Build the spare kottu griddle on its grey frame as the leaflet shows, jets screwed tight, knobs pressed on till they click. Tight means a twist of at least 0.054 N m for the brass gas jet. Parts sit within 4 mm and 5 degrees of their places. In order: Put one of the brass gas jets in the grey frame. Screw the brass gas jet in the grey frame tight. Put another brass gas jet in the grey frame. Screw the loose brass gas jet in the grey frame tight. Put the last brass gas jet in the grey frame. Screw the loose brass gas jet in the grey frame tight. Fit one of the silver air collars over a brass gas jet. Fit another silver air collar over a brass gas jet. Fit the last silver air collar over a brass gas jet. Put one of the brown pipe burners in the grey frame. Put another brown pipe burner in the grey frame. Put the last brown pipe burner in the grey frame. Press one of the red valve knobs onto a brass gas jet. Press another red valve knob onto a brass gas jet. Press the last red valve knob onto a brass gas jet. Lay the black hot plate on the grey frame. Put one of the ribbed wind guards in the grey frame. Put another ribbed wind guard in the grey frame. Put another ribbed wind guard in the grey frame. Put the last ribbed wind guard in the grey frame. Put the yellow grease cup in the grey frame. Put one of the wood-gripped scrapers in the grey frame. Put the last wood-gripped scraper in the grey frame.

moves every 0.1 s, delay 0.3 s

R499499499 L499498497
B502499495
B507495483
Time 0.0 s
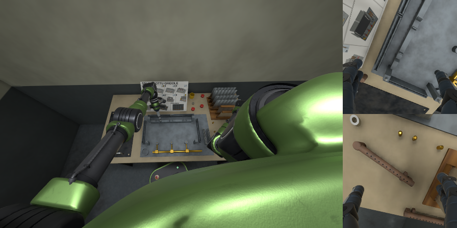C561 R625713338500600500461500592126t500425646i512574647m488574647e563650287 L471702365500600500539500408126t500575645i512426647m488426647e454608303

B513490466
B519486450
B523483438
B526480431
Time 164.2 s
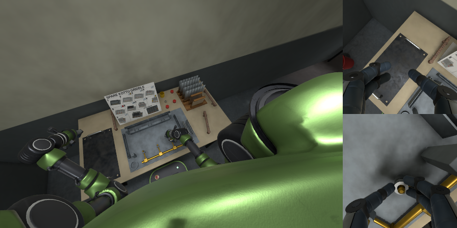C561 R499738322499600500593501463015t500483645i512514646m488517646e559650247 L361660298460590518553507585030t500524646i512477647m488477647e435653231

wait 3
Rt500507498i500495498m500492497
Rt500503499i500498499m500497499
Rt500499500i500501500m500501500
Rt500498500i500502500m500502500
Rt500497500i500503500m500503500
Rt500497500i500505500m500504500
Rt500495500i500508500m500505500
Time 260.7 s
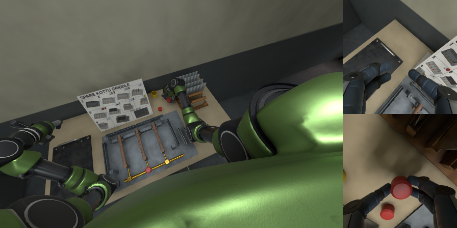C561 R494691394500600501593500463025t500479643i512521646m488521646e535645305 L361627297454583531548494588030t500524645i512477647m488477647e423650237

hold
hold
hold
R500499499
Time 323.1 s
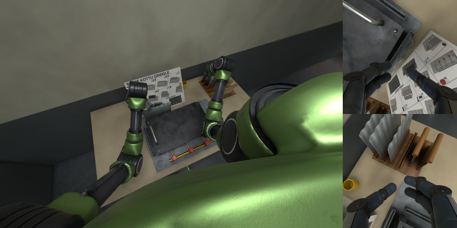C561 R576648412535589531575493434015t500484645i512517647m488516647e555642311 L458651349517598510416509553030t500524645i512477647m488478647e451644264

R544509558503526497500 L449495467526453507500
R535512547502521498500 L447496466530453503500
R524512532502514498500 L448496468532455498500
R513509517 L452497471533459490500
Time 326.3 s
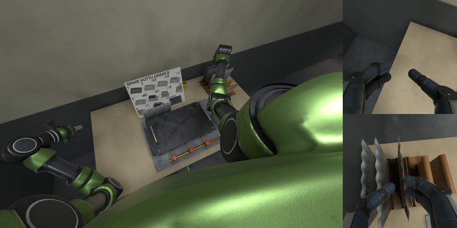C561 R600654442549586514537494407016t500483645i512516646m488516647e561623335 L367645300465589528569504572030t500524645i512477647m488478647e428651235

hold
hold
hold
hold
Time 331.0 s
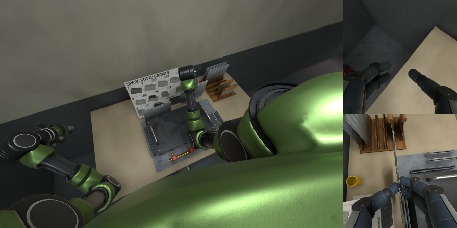C561 R534649385549586515537495407000t500492644i512507646m488507646e537649294 L361645297459590517553508584030t500524645i512477647m488478647e427651236

R492506493499501500500
hold
hold
hold
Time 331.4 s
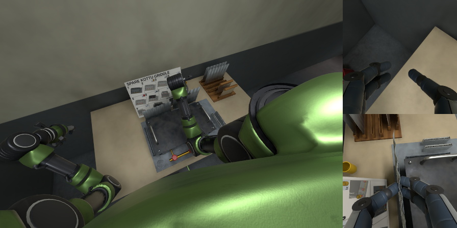C561 R526653378549586514537494407000t500492644i512507646m488507646e537651288 L361645298460590517553508584030t500524645i512477647m488478647e427651236

hold
hold
R501499499
R502499499t500525486i500479489m500478488
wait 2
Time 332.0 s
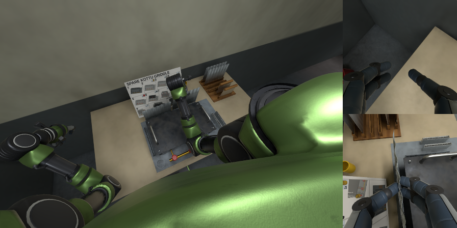C561 R525654378549586513536494407000t500492644i512507646m488507646e536650289 L361645297460590518553507584030t500524645i512477647m488478647e427651236

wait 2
R500500498498499500500
R499502498497499500500
R499504498
R500505498
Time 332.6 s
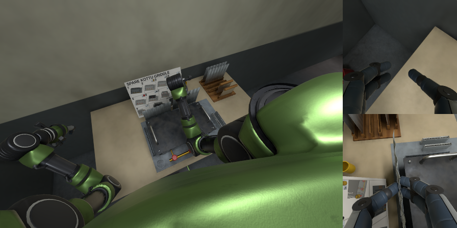C561 R526654378549586513536493407000t500492644i512507646m488507646e536650289 L361645297460590517553508584030t500524645i512477647m488478647e427651236

R501506498499500500500
R501506499
R501506499
R501499499
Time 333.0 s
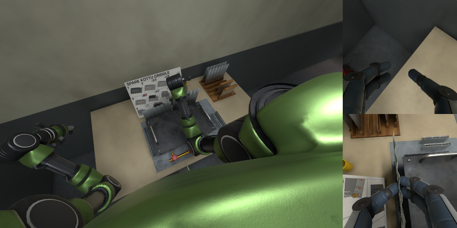C561 R525656378549587511537491408000t500492644i512507646m488507646e536650289 L361645297460590517553508584030t500524645i512477647m488478647e427651236

hold
hold
hold
hold
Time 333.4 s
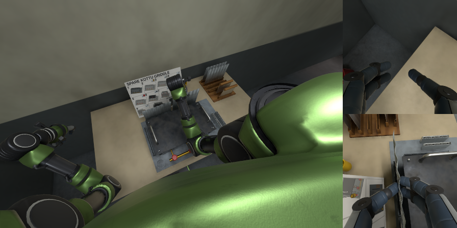C561 R525656378549587511537490408000t500492644i512507646m488507646e537651289 L361645298460590518553507584030t500524645i512477647m488478647e427651237

R500499499
hold
R500496499
R501491499
R501489499
hold
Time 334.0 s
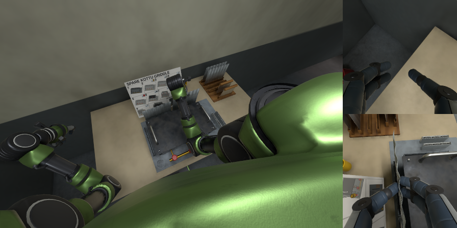C561 R525656378549587511537490408000t500492644i512507646m488507646e536650289 L361645298460590518553507584030t500524645i512477647m488478647e427651236

hold
hold
hold
R500500500501500499500
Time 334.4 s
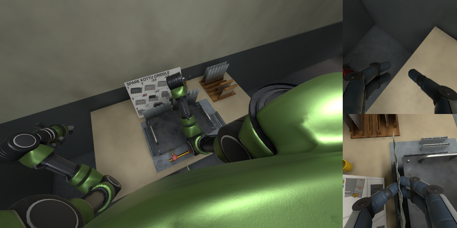C561 R525654378549587511537490408000t500492644i512507646m488507646e536650290 L361645297460590517553508584030t500524645i512477647m488478647e427651236

R500503500501501499500
R500505500501501499500
R500506499
R500506499
R500506499
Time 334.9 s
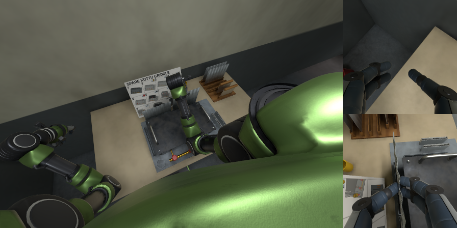C561 R525654378550586511536491407000t500492644i512507646m488507646e536650289 L361645297460590517553508584030t500524645i512477647m488478647e427651236

R501506499
R501506499
R501506499
R501506499t500524486i500479488
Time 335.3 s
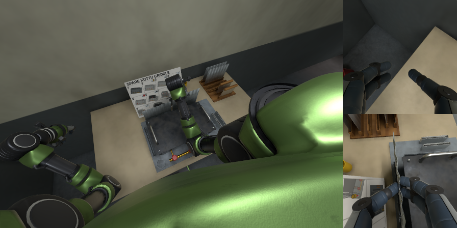C561 R525657378550586511536491407000t500492644i512507646m488507646e536651288 L361645297460590517553507584030t500524645i512477647m488478647e427651236

R500506499
R500506499
R500506499
R501506499
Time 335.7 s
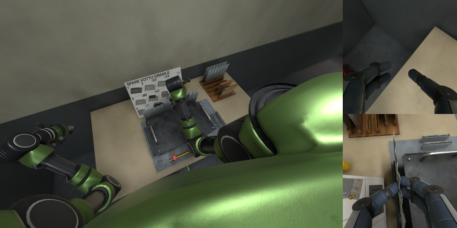C561 R525659378550586511536491407000t500492644i512507646m488507646e537651287 L361645297460590517553508584030t500524645i512477647m488478647e427651236

R501507499
R501507499
R501506499
R501506499
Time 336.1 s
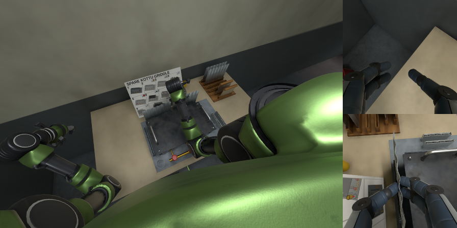C561 R525661378550586511536491407000t500492644i512507646m488507646e537651286 L361645297460590517553508584030t500524645i512477647m488478647e427651236

R501506499
R500506499
R500504499
hold
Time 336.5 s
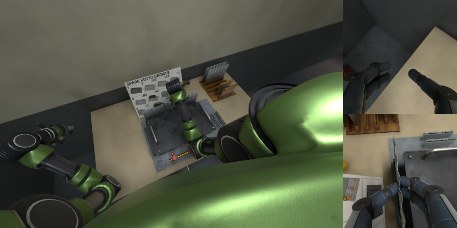C561 R525664378550586511536491407000t500492644i512507646m488507646e538651285 L361645297460590517553508584030t500524645i512477647m488478647e427651236

hold
R500499499
hold
hold
